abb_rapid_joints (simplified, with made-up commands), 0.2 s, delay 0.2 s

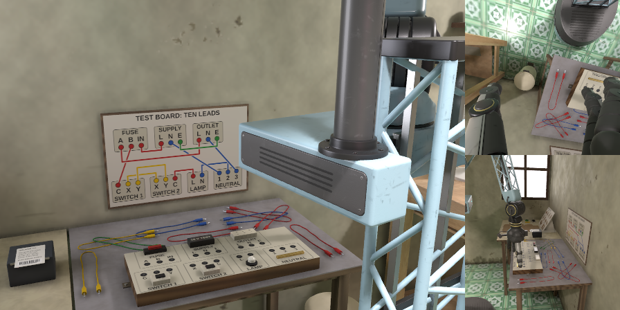R joints 51 44 3 119 -7 17 -132, 424 -415 1086, 0 0 -100, 0 100 0, 152, tips 0 -93 176, 30 116 164, 0 90 178, -30 116 164. Torso joints 825. Camera -469 645 1519, 82 -51 -27, -53 -85 0
MoveAbsJ [51.2,44.3,2.9,119.1,-7.0,16.7,-132.4], v10, fine, tool0;
g_MoveTo 152.3;
Set_thumb [0.0,-92.7,175.8];
Set_index [30.3,116.0,164.0];
Set_middle [0.0,90.1,178.2];
Set_ring [-30.3,116.0,164.0];
Set_torso [824.7];

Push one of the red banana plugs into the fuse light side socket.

MoveAbsJ [49.6,44.5,2.6,119.2,-6.7,16.4,-131.3], v50, fine, tool0;
Set_thumb [0.0,-92.3,176.1];
Set_index [30.3,124.6,157.0];
Set_ring [-30.3,124.6,157.0];
